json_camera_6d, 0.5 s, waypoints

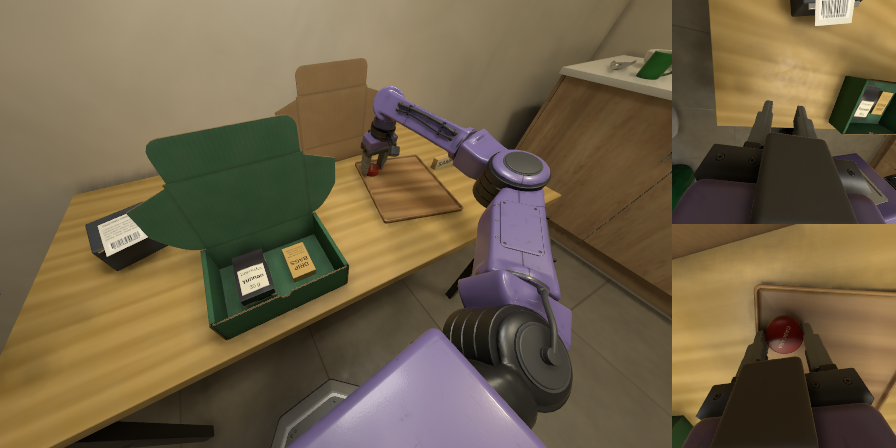R 121 -191 751, -8 55 83, 90 -32 30, 51. L -453 102 272, 11 47 87, 88 -46 14, 32. Base. Head -33 47. Camera 450, 0 -68 -73
{"right": {"position": [0.121, -0.191, 0.751], "rotation": [-0.434, -0.767, 0.471, 0.897, -0.324, 0.300], "gripper": 0.051}, "left": {"position": [-0.453, 0.102, 0.272], "rotation": [-0.468, -0.751, 0.466, 0.877, -0.459, 0.141], "gripper": 0.032}, "base": [0.000, 0.000, 0.000], "head": [-0.575, 0.825]}

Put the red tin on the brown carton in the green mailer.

{"right": {"position": [0.121, -0.211, 0.700], "rotation": [-0.423, -0.771, 0.476, 0.903, -0.315, 0.293], "gripper": 0.048}, "left": {"position": [-0.453, 0.103, 0.272], "rotation": [-0.468, -0.751, 0.466, 0.877, -0.459, 0.140], "gripper": 0.032}, "base": [0.000, 0.000, -0.001], "head": [-0.571, 0.825]}
